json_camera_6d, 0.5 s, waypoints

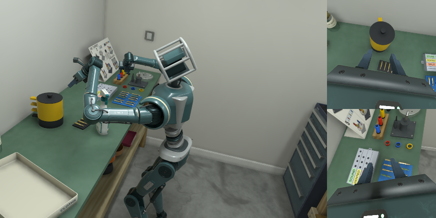R -301 -291 2123, -27 32 91, 96 2 28, 50. L -518 -146 1581, -73 48 48, 30 -40 86, 50. Base. Camera 988, 15 -88 -46
{"right": {"position": [-0.301, -0.291, 2.123], "rotation": [-0.073, -0.946, 0.315, 0.959, 0.020, 0.281], "gripper": 0.050}, "left": {"position": [-0.518, -0.146, 1.581], "rotation": [-0.609, -0.779, -0.152, 0.300, -0.403, 0.865], "gripper": 0.050}, "base": [0.000, 0.000, 0.000]}

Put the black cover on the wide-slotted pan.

{"done": true}
